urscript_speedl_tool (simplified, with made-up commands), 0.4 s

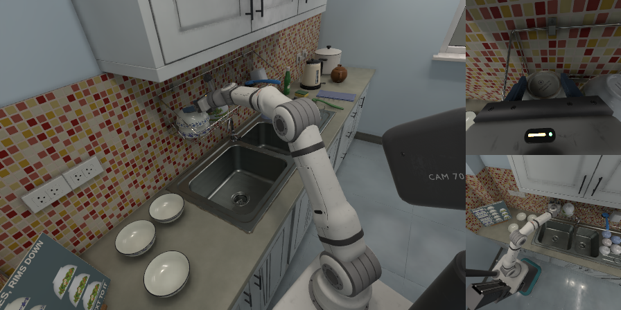R -220 427 956, -84 35 42, 44 0 90, 70. Base. Camera 1630, -5 59 80, 100 8 0

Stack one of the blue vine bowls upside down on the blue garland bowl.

speedl(in_tool([-0.069, 0.002, 0.031, 0.00, 0.00, 0.00]), a=5)
rq_move(117)
set_base([0.000, 0.000, 0.000])
